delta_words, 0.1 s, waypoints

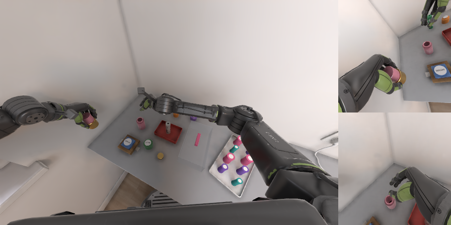R -146 454 424, -67 74 6, 10 1 99, 14, tips 15 32 125, 25 60 127, 7 62 126, -10 41 62, -22 40 56. L -369 430 313, 0 100 1, -11 1 -99, 39, tips 16 -18 125, 21 -72 125, 4 -73 124, -13 -67 121, -27 -69 109. Base. Head -3 50. Camera 639, 0 76 65, 100 0 0

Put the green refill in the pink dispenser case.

R right 89 down 15 away 75 cw 10 tipright 2 open 40t500481499i499521498m500519499r500500504l500499503 L right 0 tipaway 0 close 14t503462488i498525493m501514496r500500500l500500500 B500500500 E501500
